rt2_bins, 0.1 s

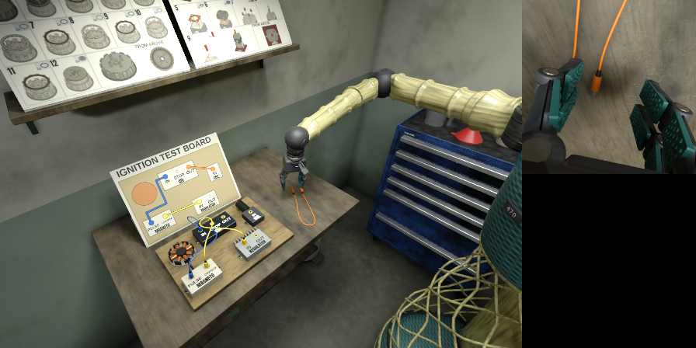R 735 -347 84, 4 -12 -99, 96 26 1, 63. Camera 735 532 803, 12 -79 -61, -99 -12 -3

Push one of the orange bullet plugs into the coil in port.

0 127 126 121 128 128 128 112
